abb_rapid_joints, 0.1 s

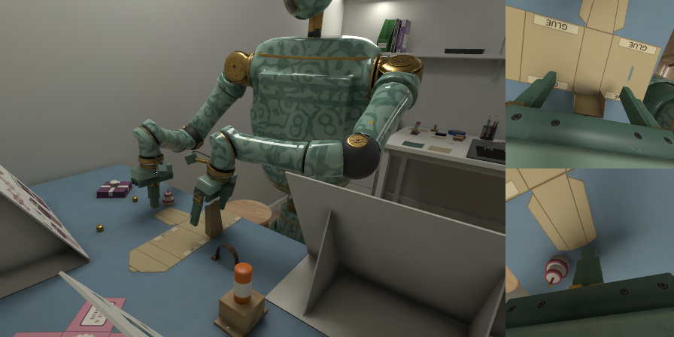R joints 17 35 -12 110 91 -138 -6, 409 -325 33, 1 1 -100, 99 -16 1, 0. L joints 69 1 -87 86 90 -88 17, 399 -124 62, -1 -29 -96, -100 3 0, 100. Torso joints 322. Base. Camera 954 333 454, -81 -47 -34, -52 85 4
T_ROB_R: MoveAbsJ [17.3,34.8,-11.9,110.0,91.0,-138.2,-6.1], vmax, fine, tool0;
T_ROB_R: g_MoveTo 0.0;
T_ROB_L: MoveAbsJ [69.5,1.2,-87.0,85.8,89.7,-87.5,17.4], vmax, fine, tool0;
T_ROB_L: g_MoveTo 99.7;
Set_torso [321.9];
Set_base [0.0,0.0,0.0];

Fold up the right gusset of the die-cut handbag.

T_ROB_R: MoveAbsJ [17.3,34.8,-11.9,110.0,90.9,-138.2,-6.0], vmax, fine, tool0;
T_ROB_L: MoveAbsJ [69.6,-9.1,-89.2,73.0,90.3,-89.6,17.1], vmax, fine, tool0;
Set_base [-0.1,-0.1,0.0];
